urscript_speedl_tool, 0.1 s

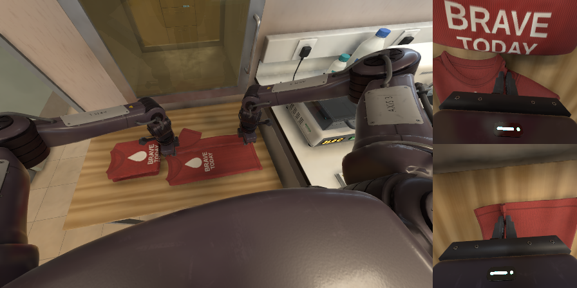R 149 627 389, 7 100 1, 18 0 -98, 5. L -208 628 326, 1 100 0, -17 0 98, 5. Base. Camera 642, 0 86 51, 100 0 0

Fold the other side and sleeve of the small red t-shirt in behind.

speedl(in_tool([0.010, 0.009, -0.028, -0.09, -0.02, -0.01]), a=5) # right
rq_move(240) # right
speedl(in_tool([0.004, -0.018, -0.039, 0.00, 0.00, 0.00]), a=5) # left
rq_move(240) # left
set_base([0.000, 0.000, 0.00])
